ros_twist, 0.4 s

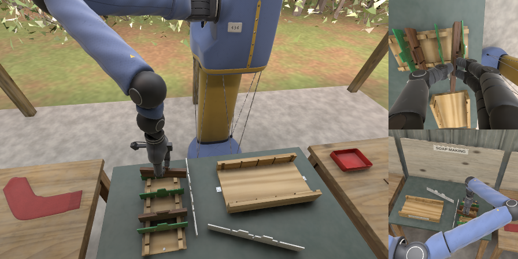R 677 -448 995, -7 2 -100, -98 17 7, 2, tips 0 -11 176, 15 14 177, -15 14 177. Base. Camera 1087 -395 1605, -69 11 -71, 14 99 2

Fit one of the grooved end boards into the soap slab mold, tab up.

twist: {linear: {x: 0.020, y: 0.130, z: 0.035}, angular: {x: 0.01, y: -0.02, z: -0.70}}
gripper: {position: 0.000}
thumb: {thumb_x: 0.000, thumb_y: 0.000, thumb_z: 0.000}
index: {index_x: 0.000, index_y: 0.000, index_z: 0.000}
middle: {middle_x: 0.000, middle_y: 0.000, middle_z: 0.000}
cmd_vel: {linear: {x: 0.000, y: 0.000}, angular: {z: 0.000}}
